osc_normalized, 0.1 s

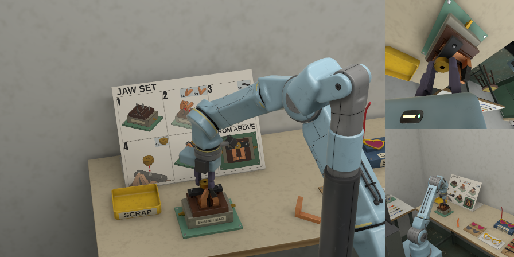R 562 257 927, 0 0 -100, -67 -74 0, 27. Base. Camera -777 531 1877, 85 -15 -50, -20 -98 -4

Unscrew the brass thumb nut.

[0.013, -0.005, 0.000, -0.005, 0.003, 0.319, 1.00, 0.000, 0.000, 0.000]
